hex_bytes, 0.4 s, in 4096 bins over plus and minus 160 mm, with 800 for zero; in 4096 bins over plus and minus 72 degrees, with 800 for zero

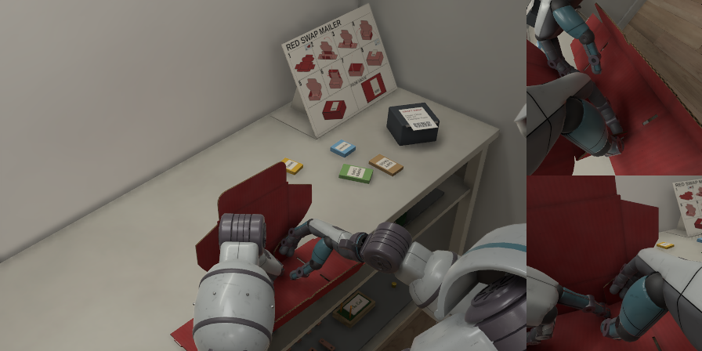R 66 1108 1143, -68 73 -5, -25 -17 95, 50, tips 21 22 154, 30 92 155, 6 93 154. L -42 1124 1042, -41 91 -2, -65 -31 -70, 65, tips 18 -34 155, 29 -51 145, 6 -186 130. Base. Camera 1154, 0 60 80, 100 0 0

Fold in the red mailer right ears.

6417D86738EA8426EB94180080080080E8147FF800800800800800800800800800949800800800800800800800800800800800800
